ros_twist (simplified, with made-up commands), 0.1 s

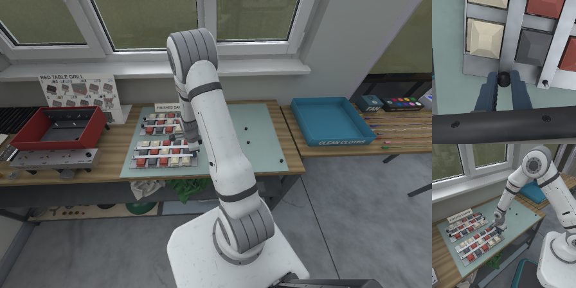R 508 -20 49, 0 0 -100, 98 -17 0, 16. Base. Head -27 52. Camera -10 116 793, 55 -28 -79, -46 -89 0

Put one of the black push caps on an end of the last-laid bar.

twist: {linear: {x: 0.000, y: 0.000, z: 0.000}, angular: {x: 0.00, y: 0.00, z: 0.00}}
gripper: {position: 0.010}
cmd_vel: {linear: {x: 0.000, y: 0.000}, angular: {z: 0.00}}
head: {pan: 0.00, tilt: 0.00}
